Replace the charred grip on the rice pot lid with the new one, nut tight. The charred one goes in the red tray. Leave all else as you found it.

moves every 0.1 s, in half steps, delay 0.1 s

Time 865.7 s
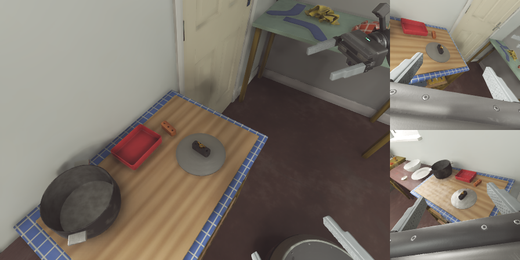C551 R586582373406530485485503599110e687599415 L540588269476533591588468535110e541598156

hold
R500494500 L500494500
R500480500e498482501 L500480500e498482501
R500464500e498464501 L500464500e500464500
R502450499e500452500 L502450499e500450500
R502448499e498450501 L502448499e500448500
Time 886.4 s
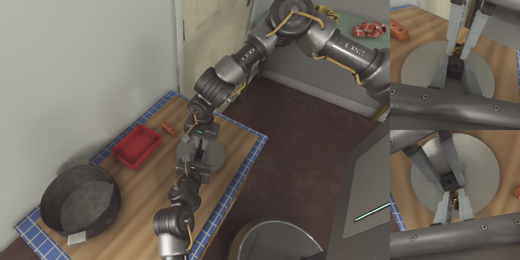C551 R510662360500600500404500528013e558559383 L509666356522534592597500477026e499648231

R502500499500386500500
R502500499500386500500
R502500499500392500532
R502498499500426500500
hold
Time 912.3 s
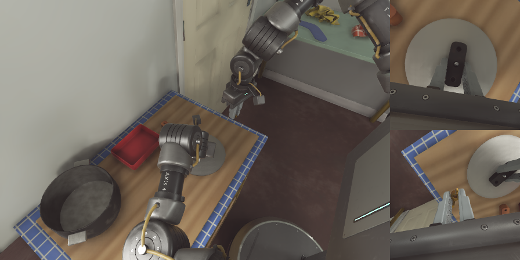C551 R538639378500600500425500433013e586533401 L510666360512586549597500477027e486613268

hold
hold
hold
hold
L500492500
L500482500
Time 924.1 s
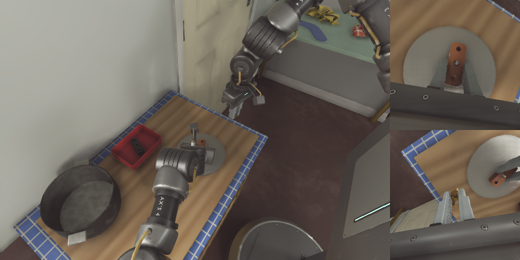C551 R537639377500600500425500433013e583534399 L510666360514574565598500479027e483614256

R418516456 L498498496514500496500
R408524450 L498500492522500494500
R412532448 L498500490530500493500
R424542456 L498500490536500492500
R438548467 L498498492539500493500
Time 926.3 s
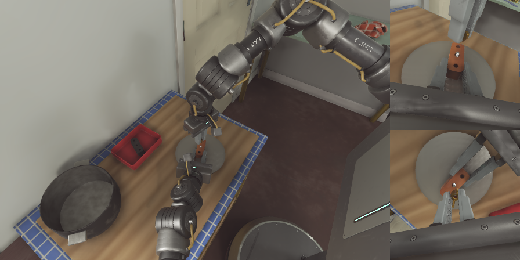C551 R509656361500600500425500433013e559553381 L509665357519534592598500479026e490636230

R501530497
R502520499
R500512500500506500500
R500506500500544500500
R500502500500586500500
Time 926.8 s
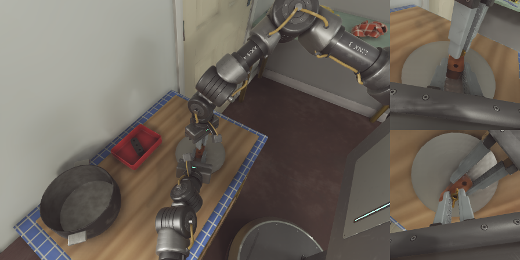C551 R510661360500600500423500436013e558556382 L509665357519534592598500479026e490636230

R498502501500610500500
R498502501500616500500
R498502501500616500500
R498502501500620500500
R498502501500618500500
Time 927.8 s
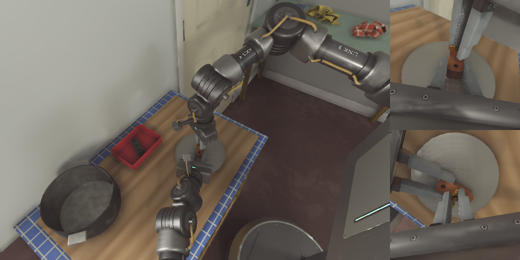C551 R510661360500600500467500594013e559570390 L509665357519534592598500479026e490636230

R498502501500618500500e502504504
R499502503500618500500e500500500
R501502502500618500500e501502502
R501502502500618500500e501502502
R501502502500614500500e501502502
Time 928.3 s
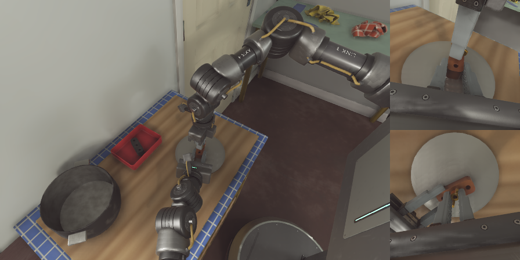C551 R510661361500600500554500584013e559570390 L509665357519534592598500479026e490636230

R501502502500614500500e499498498
R501502502500616500500
R501502502500616500500e500500500
R501502502500618500500e500500500
R501502502500618500500e499496498
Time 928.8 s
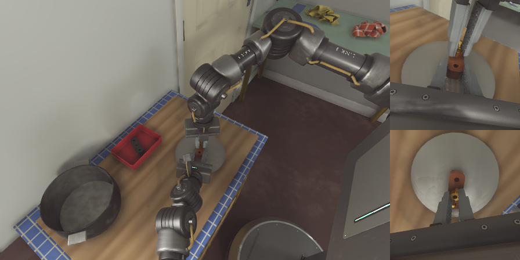C551 R510661361500600500600500502013e559571390 L509665357519534592598500479026e490636230

R500502500500618500500
R500502500500616500500e500500500
R500502500500616500500e499500498
R500502500500614500500e502492499
R500502500500616500500
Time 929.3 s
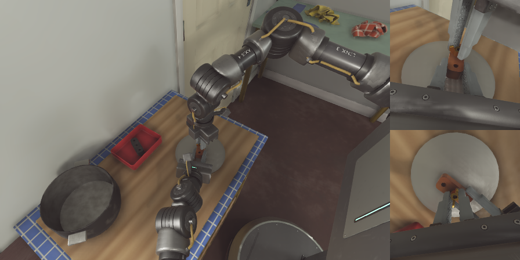C551 R510661361500600500546500411013e559570390 L509665357519534592598500479026e490636231

R500502500500616500500e500500500
R500502500500618500500
R500502500500608500500e499512503
R500502500500572500500
hold
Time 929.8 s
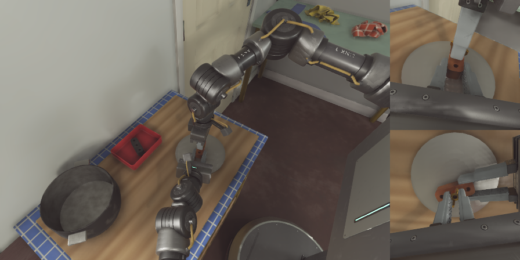C551 R510661361500600500454500411013e559572391 L509665357519534592598500479026e490636231

hold
hold
R500502500500496500532
R500500500500494500500
R500498500500492500500
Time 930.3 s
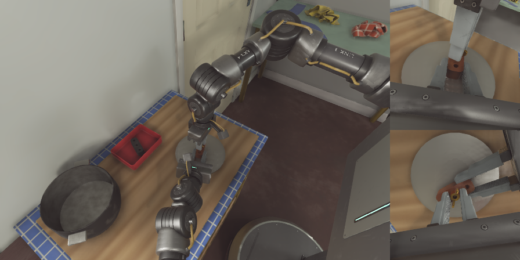C551 R510662361500600500450500413033e559573391 L509665357519534592598500479026e490636230

R500496500500486500500
R499498498500448500500
R498498501500408500500
R498496501500386500500e499470487
R499496503500380500500
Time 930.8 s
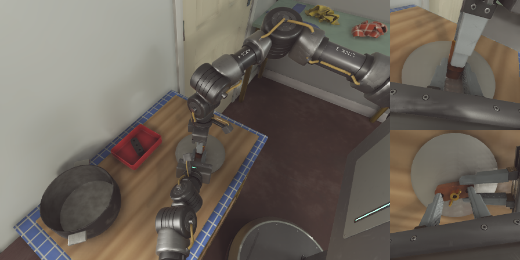C551 R510661361500600500501500400045e559569390 L509665357519534592598500479026e490636230

R501496502500378500500e500464485
R500496500500378500500
R500496500500380500500
R500498500500380500500e501468484
R498500501500378500500
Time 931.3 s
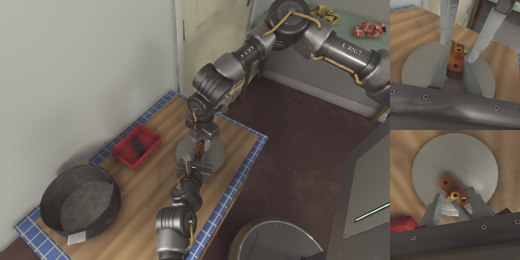C551 R510660361500600500587500450045e559561386 L509665357519534592598500479026e490636230

R500500500500380500500
R500500500500382500500e500486491
R499500503500382500500e502494499
R500500500500380500500
R500500500500380500500e500500500
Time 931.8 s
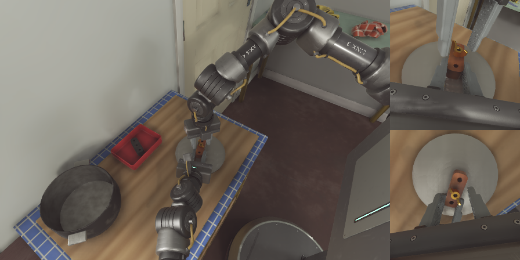C551 R510660361500600500592500540045e559558383 L509665357519534592598500479026e490636231

R500500500500378500500e501506506
R500500500500378500500
R499500503500380500500e501500502
R500500500500378500500
R500502500499380498500e501504502
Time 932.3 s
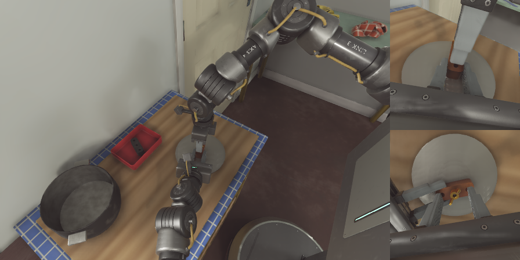C551 R510660361500600500502500600045e559557383 L509665357519534592598500479026e490636230

R500500500500380500500e500506504
R500500500500378500500
R501500502500378500500e500498500
R500500500499380498500e500502500
R500500500499386498500
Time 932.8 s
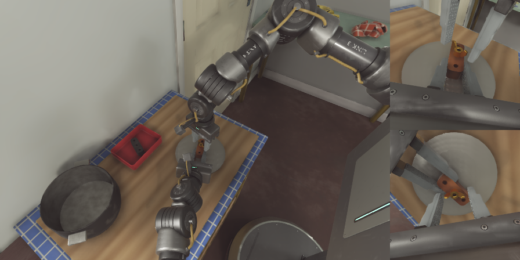C551 R510660361500600500415500553045e559558383 L509665357519534592598500479026e490636231

R498504501500420500500e498500496
R500508500500458500460
R500508500498484501460
R500506500500492500460
R500504500500496500460e500508504
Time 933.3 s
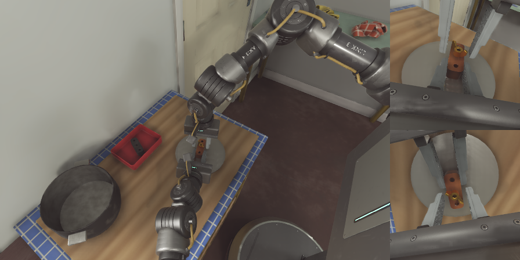C551 R510661361500600500401500516025e558558383 L509665357519534592598500479026e490636230

hold
hold
hold
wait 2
R498502501500544500500
R498500501500588500500
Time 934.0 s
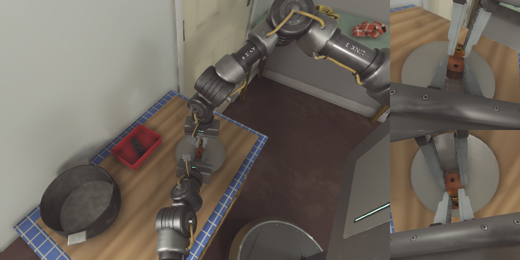C551 R510661361500600500401500516013e558559384 L509665357519534592598500479026e490636230

R498500501500614500500
R498500501500616500500
R500500500500614500500
R500500500500614500500
R500500500500614500500
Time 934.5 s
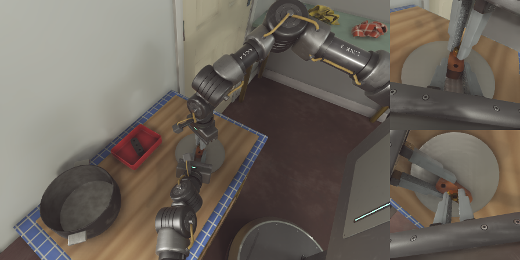C551 R510661361500600500456500590013e559567388 L509665357519534592598500479026e490636230

R500500500500614500500
R501500502500614500500
R501500502500614500500e503504505
R501500502500614500500e500498500
R501500502500614500500e498494496
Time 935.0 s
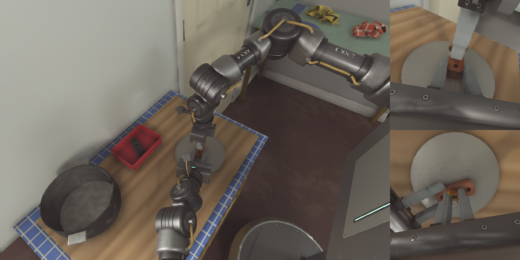C551 R510662361500600500550500587013e559571390 L509665357519534592598500479026e490636231

R500500500500616500500e500500500
R500500500502614499500e498498496
R500500500502614499500e500502500
R501500502500614500500e500498500
R501500502500616500500e500500500
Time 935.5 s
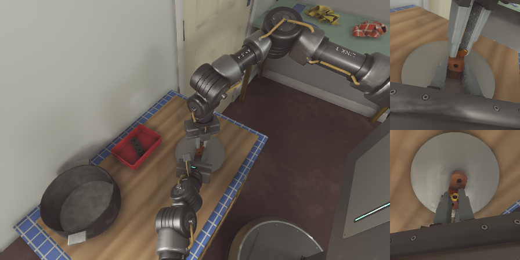C551 R510662361500600500600500507013e559571390 L509665357519534592598500479026e490636231

R501500502502614499500e499500498
R502500499502614499500e499502498
R502500499500616500500e499498498
R502500499500614500500e499498498
R500500500500614500500e498496496
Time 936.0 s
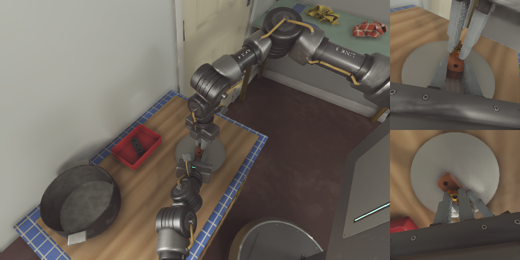C551 R510662361500600500561500421013e559571390 L509665357520534592598500479026e490636230

R500500500500614500500
R500500500502616499500e498500496
R500500500500616500500
R500500500500606500532
R500500500499570498500e498512501
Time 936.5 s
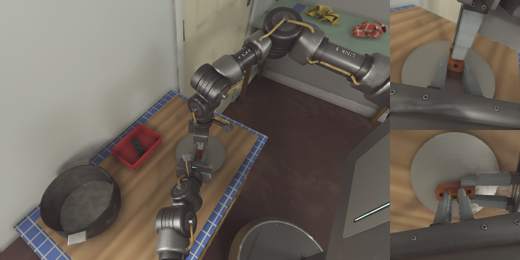C551 R510662361499600500469500405013e559573391 L509665357519534592598500479026e490636230

R500498500499530498500
R500498500500506500500
hold
hold
hold
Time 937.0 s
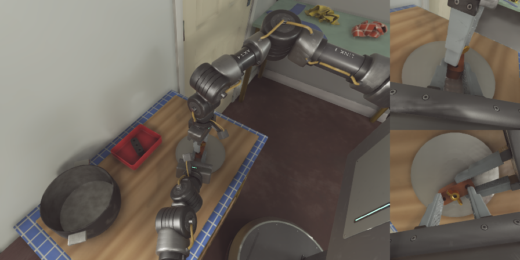C551 R510661361500600500449500414045e559573391 L509665357519534592598500479026e490636230

hold
R500498500500456500500
R500498500500412500500
R500496500500388500500
R498496501500388500500e499470487
R498496501500386500500
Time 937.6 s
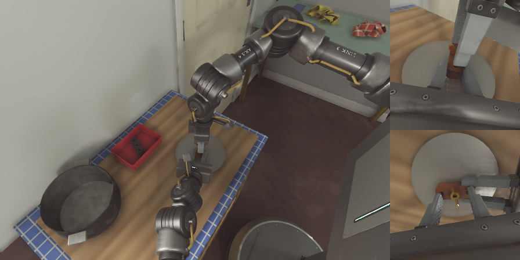C551 R510661361500600500503500400045e559570390 L509665357519534592598500479026e490636230

R498496501500386500500
R500498500500386500500e500470485
R500498500500386500500
R500500500500388500500
R500500500500388500500e499474483
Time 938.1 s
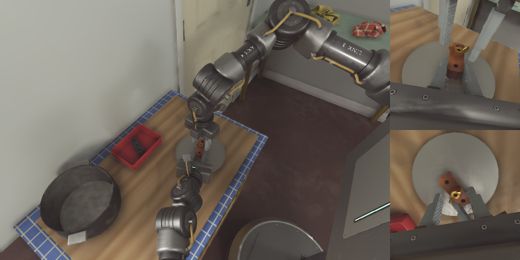C551 R510660361500600500589500455045e559562386 L509665357519534592598500479026e490636230

R500500500500384500500
R501500502500386500500e500484491
R501500502500386500500e502496499
R498500501500386500500
R500500500500386500500e501502502
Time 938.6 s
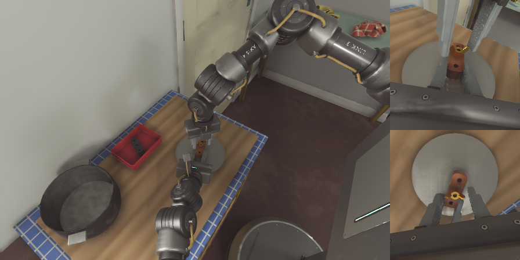C551 R510660361500600500587500549045e559558383 L509665357519534592598500479026e490636230

R500500500500386500500
R500500500498386501500e500504504
R498500501500386500500e501500502
R500500500500388500500e501500502
R500500500500386500500e500500500
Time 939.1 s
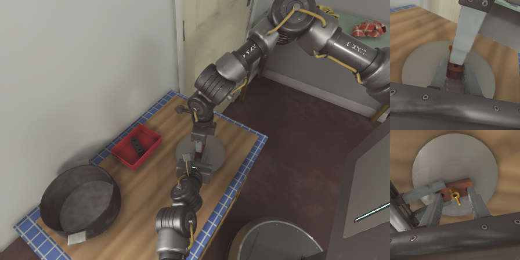C551 R510660361500600500507500600045e559558384 L509665357519534592598500479026e490636230

R500500500500386500500e500500500
R500502500500386500500e501502502
R501500502500386500500e501500502
R500500500500388500500e500500500
R500500500500386500500e498504501
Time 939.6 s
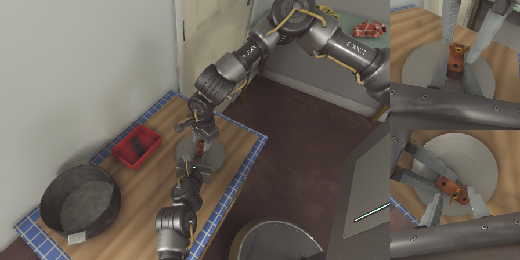C551 R510660361500600500422500562045e559558384 L509665357519534592598500479026e490636230

R500500500500386500500
R499500503499386498500e500500500
R500500500500386500500
R500502500500386500500
R500500500500390500500
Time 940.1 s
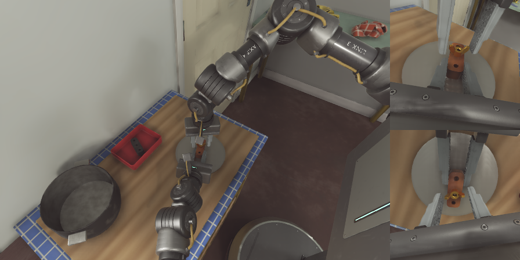C551 R510660361500600500402500479045e559558383 L509665357519534592598500479026e490636230

R500502500500418500500
R500506500500450500460
R500508500500474500460
R498508501500488500460
R500504500500496500472
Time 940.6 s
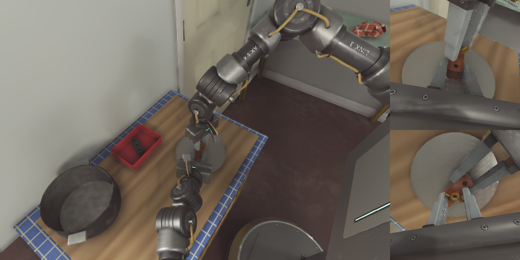C551 R510662361500600500427500432015e558554380 L509665357519534592598500479026e490636230

hold
hold
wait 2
R500502500500544500500
R500502500500588500500
R500502500500616500500
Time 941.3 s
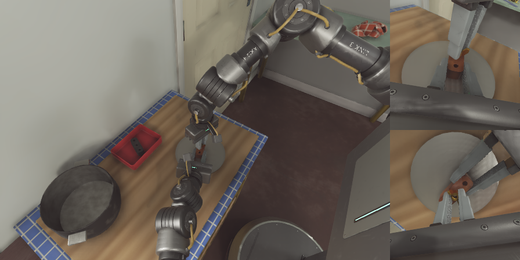C551 R510662361500600500416500446013e558556381 L509665357519534592598500479026e490636230

R498502501500616500500
R498502501500618500500
R498502501500618500500
R498502501500618500500
R498502501500618500500
